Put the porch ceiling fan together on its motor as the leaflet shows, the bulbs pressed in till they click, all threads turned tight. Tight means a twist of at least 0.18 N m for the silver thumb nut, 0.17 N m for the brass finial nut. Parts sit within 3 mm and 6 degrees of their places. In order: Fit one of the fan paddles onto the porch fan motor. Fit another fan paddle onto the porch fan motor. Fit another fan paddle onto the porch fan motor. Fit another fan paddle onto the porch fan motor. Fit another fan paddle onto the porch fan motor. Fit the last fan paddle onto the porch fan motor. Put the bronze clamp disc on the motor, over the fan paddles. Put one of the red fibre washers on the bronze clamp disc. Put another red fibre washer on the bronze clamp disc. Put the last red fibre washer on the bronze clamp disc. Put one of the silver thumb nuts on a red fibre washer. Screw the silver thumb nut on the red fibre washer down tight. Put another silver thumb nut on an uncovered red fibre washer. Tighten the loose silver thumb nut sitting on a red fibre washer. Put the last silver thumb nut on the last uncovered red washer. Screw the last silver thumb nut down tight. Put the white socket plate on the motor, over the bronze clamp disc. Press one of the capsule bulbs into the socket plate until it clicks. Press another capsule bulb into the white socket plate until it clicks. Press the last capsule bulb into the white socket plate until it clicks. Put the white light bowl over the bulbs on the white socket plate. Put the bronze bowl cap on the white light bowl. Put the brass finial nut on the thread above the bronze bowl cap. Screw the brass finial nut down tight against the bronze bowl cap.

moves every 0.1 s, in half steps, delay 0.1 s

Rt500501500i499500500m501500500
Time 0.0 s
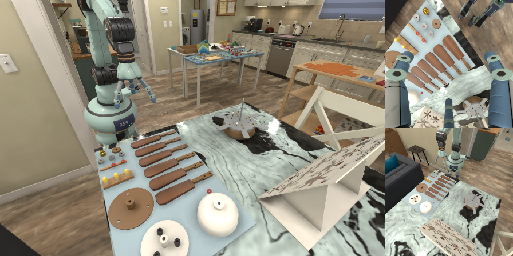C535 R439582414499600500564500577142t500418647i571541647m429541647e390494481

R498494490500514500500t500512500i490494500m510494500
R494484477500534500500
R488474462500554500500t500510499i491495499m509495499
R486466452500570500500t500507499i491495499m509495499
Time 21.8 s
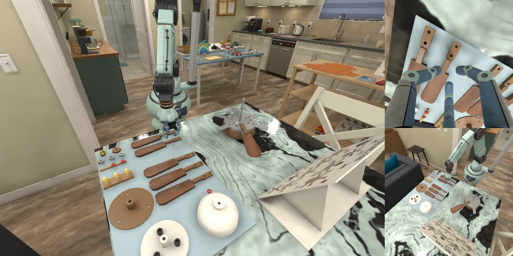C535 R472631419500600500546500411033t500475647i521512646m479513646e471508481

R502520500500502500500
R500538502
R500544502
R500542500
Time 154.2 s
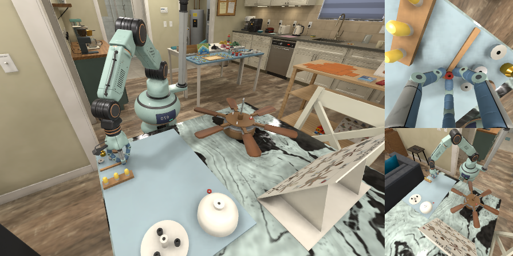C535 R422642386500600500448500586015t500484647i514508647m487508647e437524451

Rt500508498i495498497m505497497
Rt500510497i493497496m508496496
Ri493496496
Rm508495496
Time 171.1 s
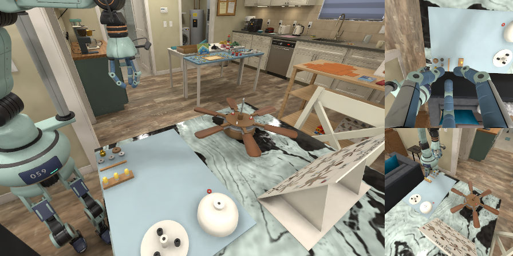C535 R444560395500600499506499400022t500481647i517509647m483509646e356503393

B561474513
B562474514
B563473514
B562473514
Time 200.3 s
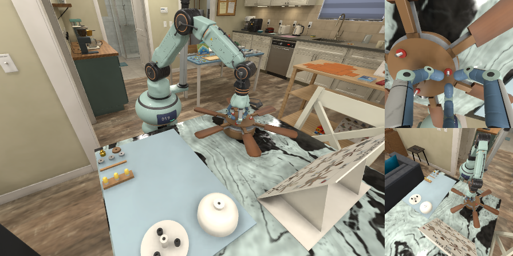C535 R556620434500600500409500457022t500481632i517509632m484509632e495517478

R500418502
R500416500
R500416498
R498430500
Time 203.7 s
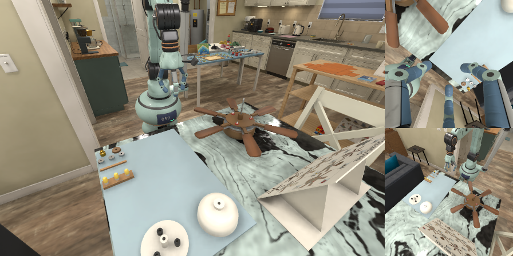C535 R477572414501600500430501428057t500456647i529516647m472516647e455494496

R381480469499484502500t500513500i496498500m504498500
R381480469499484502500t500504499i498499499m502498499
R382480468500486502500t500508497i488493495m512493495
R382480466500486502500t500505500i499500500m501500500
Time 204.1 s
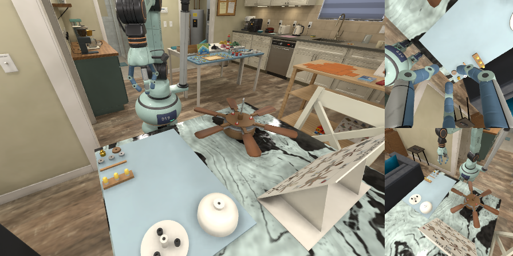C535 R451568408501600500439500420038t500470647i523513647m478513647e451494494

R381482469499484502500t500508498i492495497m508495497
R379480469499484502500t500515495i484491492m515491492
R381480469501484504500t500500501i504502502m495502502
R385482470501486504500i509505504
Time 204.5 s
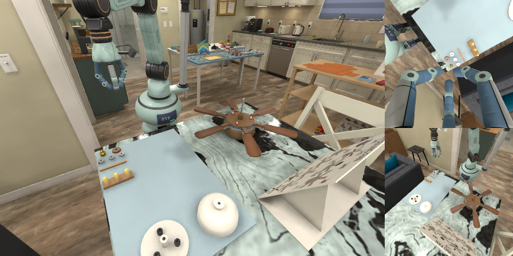C535 R425563401501600500449500414017t500479644i513507643m488507643e445497485

R402484473499488502500m487508505
R425488480499490502500
R458494490500494502500
hold
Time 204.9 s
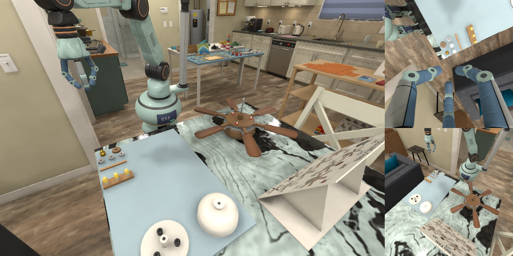C535 R404559396501600500458500409032t500476647i521512647m479512646e436502476

hold
hold
R499528496
R496560491
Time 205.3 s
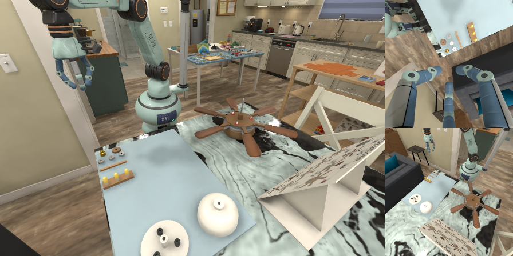C535 R402559395500600500458500409034t500475647i521512647m478513646e435503475

R494586485500498500500
R494602483
R494608483
R494608483498498500500
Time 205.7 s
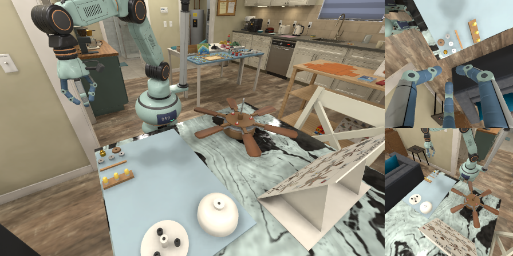C535 R401577392500600501459501409034t500475647i521512647m478513646e434505472

R494610483
R494610483500498500500
R494606483500498500500
R494606485498498500500
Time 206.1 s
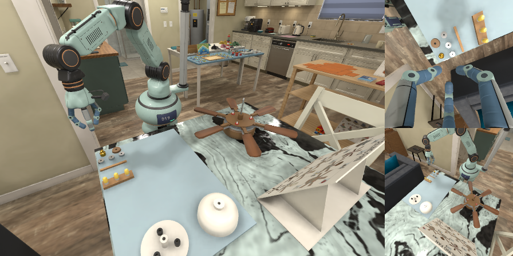C535 R400601389500600501461501408034t500475647i521512647m478513646e431511464

R497598488
R498590492
R499572494
R500552498
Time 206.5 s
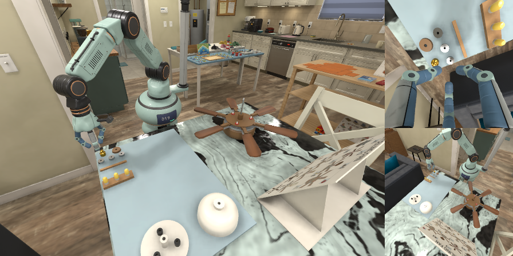C535 R399623386500600500461500408034t500475647i521512647m478513646e428519456

R500526502
R500508502
hold
hold
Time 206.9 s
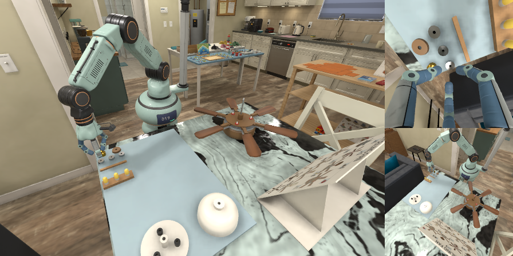C535 R399630386500600500461500408034t500475647i521512647m478513646e428522453

R499520496500498500500
R500540494
R500546494
R500540498
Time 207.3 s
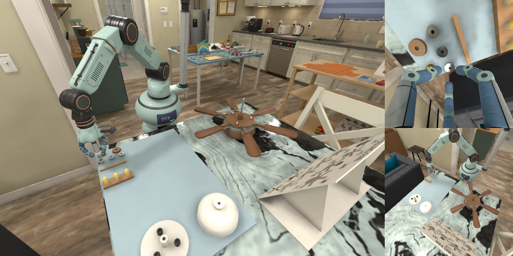C535 R399635385500600500462500407034t500475647i521512647m478513646e427524451

R500534500
R500524500
R500512500
hold
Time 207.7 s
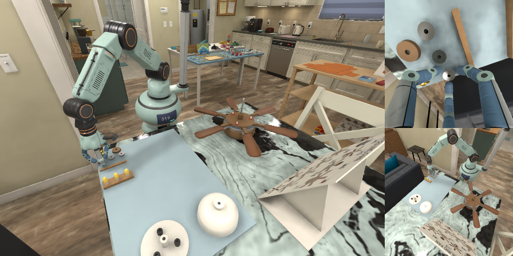C535 R399642385500600500462500407034t500475647i521512647m478513646e426528449

hold
Rt500505500i495497500m504497500
Rm508495500
Rt500505500i495497500m505497500
Rt500505500i495497500m504498500
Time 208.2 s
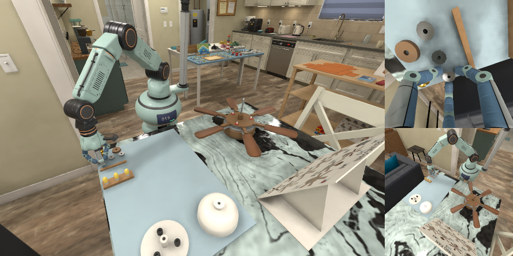C535 R399642385500600500462500407027t500479647i518511647m481511647e426528449

Rt500502499i497499499m502499499
Rt500504498i493496497m506496497
Rt500507496i489494494m511494494
Rt500508496i489493494m511494494
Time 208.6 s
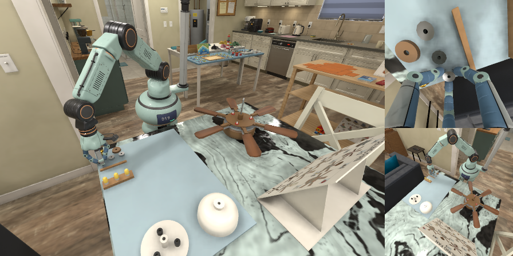C535 R399642385500600500462500407022t500481647i516510647m483509647e426528449

hold
hold
R500490500
R500474502500498500500
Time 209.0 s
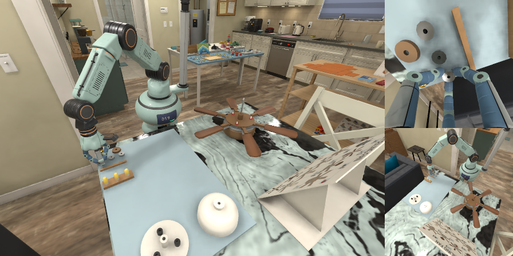C535 R399642385500600500462500407020t500481646i516509647m484509646e426528449

R509446504500494500500
R525424508500486500500
R556426519500466500500
R588442531502448500500
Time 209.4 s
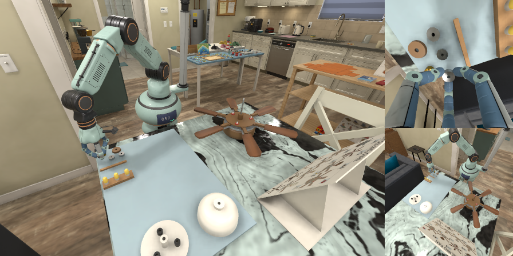C535 R401632386500600499467499405020t500481646i516509647m484509646e429522453

R604458535502438501500
R611466538500434500500
R615468539500432500500
R615470539502432500500
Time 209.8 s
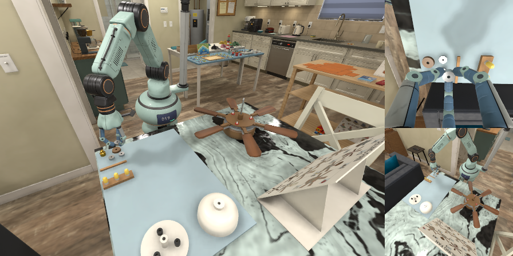C535 R422621393500600499511499401020t500481646i516509647m484509646e440510463

R615470539502432500500
R613470539502432500500
R615468539502430500500
R615468539502432500500
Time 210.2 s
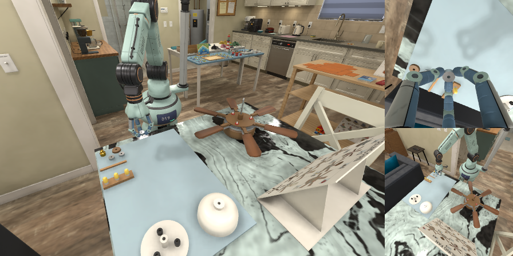C535 R447614402499600499559500419020t500481646i516509647m484509646e451503474

R615470539501432498500
R616470541501430498500m510496496
R615468539502430500500
R613470539502432500500
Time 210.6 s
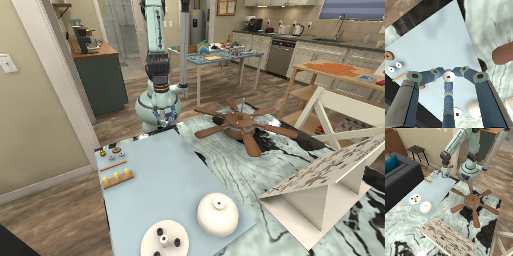C535 R472608410499600500592500460020t500481646i516509647m484509646e458499483

R615470539500432498500
R616468541501432498500
R615468539501432498500
R615470539501432498500
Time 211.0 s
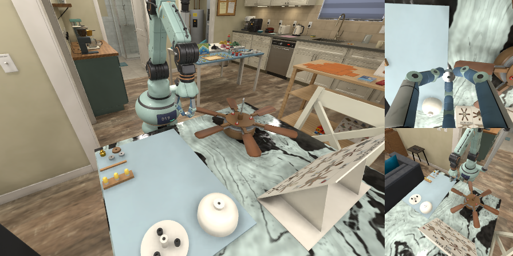C535 R497601419499600500599501511020t500482646i516509647m484509646e463498488

R615470539502432500500
R616470541500432500500
R616470541500432498500
R613470539501432498500
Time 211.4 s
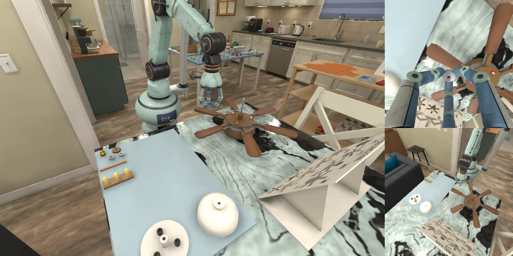C535 R522594427499600500581501559020t500482646i516509647m484509646e471499489

R615474539501432498500
R615476539500432498500
R614480541500430500500
R616486541502430500500
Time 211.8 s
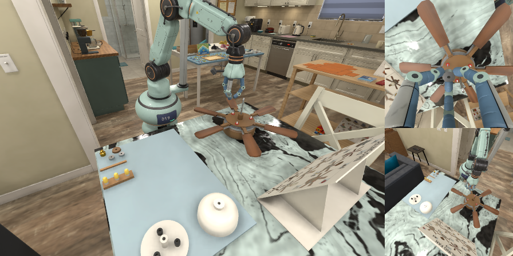C535 R547588436499600500540501592020t500482646i516509647m484509646e481504488

R613498539501434498500
R602514536500438498500
R575544526500454498500
R545572515500474498500
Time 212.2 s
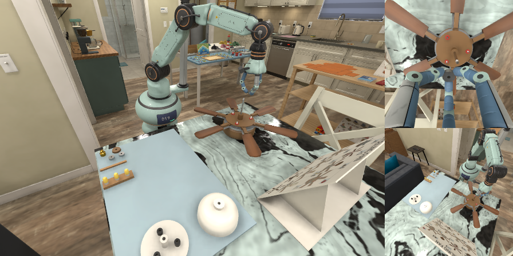C535 R572587444499600500489500599020t500482646i516509647m484509646e497514487

R520586505500488498500
R504586501
R500574500
R498556499
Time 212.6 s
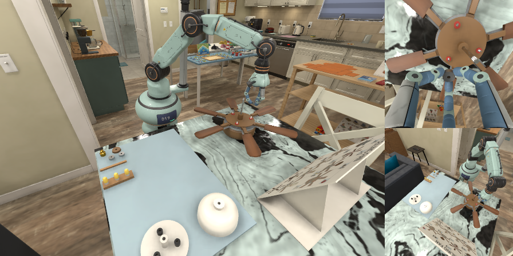C535 R578604447499600500476500597020t500482646i516509647m484509646e504520485

R498530499
R500508500
hold
hold
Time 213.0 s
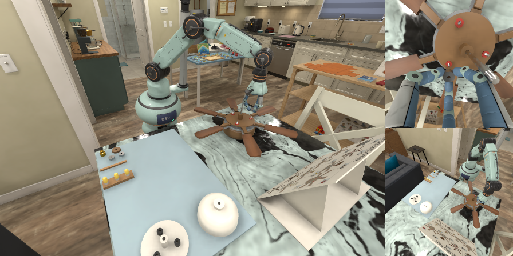C535 R578612447500600500477500597020t500482646i516509647m484509646e505521484

R500508498
R498518499
R498526499
R500528498
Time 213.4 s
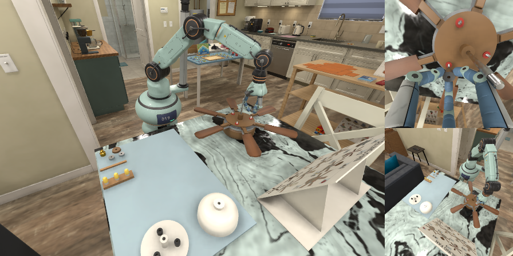C535 R578614446500600500477500597020t500482646i516509647m484509646e505522484

R500522498
R500516500
R500512500
R500510500i489494493m510494495
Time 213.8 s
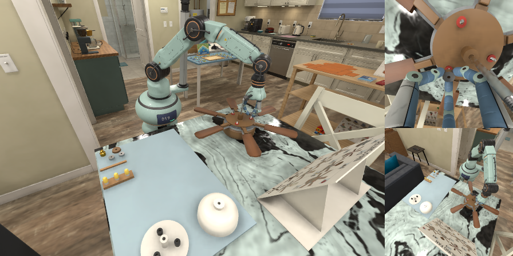C535 R578619446500600500477500597020t500482646i516509647m484509646e507523483

R500510500
R500512500
R498514500
R500510498i491494495m511496495
